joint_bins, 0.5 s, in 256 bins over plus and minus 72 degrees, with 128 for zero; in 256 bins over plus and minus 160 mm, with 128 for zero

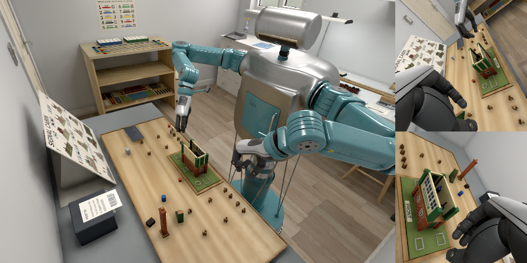R joints 103 51 -95 124 69 -56 40, 463 -117 141, 1 1 -100, 75 66 1, 16, tips 15 31 124, 21 62 125, 4 62 125. L joints 105 65 -81 100 116 -73 -34, 482 264 232, 0 0 -100, -35 94 0, 12, tips 15 -27 125, 15 -66 126, 7 -43 74. Torso joints 284. Base. Camera 844 542 680, -46 -66 -59, -84 54 4

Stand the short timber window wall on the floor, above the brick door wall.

124 146 128 140 110 114 158 42 128 128 128 128 128 128 128 128 128 128 128 128 128 128 128 128 32 128 128 128 128 128 128 128 128 128 128 128 128 128
